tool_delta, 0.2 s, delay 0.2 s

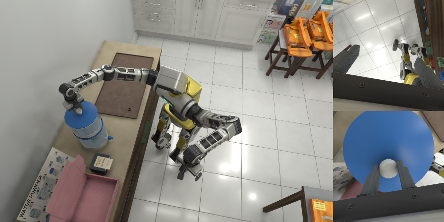R -530 1190 749, 0 100 0, 67 0 74, 34. L 117 1082 344, 0 100 0, -70 0 72, 110. Base. Camera 1591, 1 85 53, 100 -1 0

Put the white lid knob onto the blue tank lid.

R500500503500500587466 L500500500
